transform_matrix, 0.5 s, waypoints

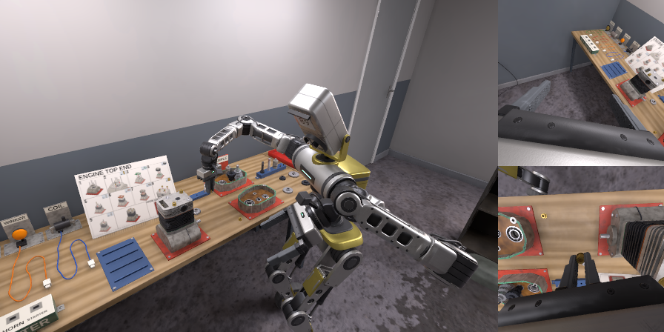R 459 -255 201, 0 0 -100, 83 56 0, 13. L 404 347 422, 80 -17 -58, -21 -98 0, 110. Base. Camera 612 797 893, -27 -84 -47, -96 29 4
right matrix: -0.560 0.828 -0.001 0.459 0.828 0.560 -0.003 -0.255 -0.002 -0.003 -1.000 0.201; gripper: 0.013
left matrix: 0.564 -0.207 0.800 0.404 -0.115 -0.978 -0.172 0.347 0.818 0.005 -0.575 0.422; gripper: 0.110
base: 0.000 0.000 0.000

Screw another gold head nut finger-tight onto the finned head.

right matrix: -0.996 0.093 -0.003 0.528 0.093 0.996 -0.003 -0.192 0.002 -0.003 -1.000 0.261; gripper: 0.000
left matrix: 0.564 -0.207 0.799 0.404 -0.115 -0.978 -0.172 0.347 0.818 0.005 -0.576 0.421
